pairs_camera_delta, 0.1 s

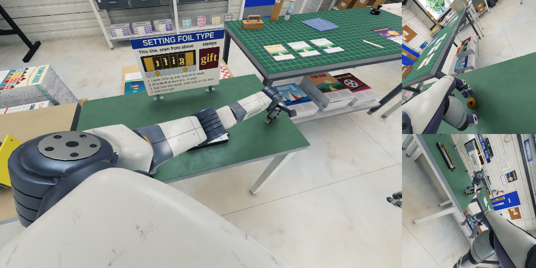R 524 215 389, 34 33 88, -41 -79 45, 96, tips 15 -12 123, 21 106 124, 4 106 125, -13 107 122, -28 104 102. L 357 -77 828, 0 59 81, -74 54 -40, 43, tips 15 -18 124, 24 -76 126, 6 -76 125, -10 -41 66, -21 -39 59. Base. Head 37 54. Camera 650, 0 -59 -81

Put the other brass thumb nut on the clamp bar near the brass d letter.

R: position x=+0 y=+0 z=+0 thumb thumb_x=+0 thumb_y=+0 thumb_z=+0 index index_x=+0 index_y=+0 index_z=+0 | L: position x=+0 y=+3 z=+4 grip=-1 thumb thumb_x=+0 thumb_y=+0 thumb_z=+0 ring ring_x=+0 ring_y=+0 ring_z=+0 little little_x=+0 little_y=+0 little_z=+0 | base forward=+0 left=+0 turn_left=+0.0 | head pan=+0.1 tilt=-0.2
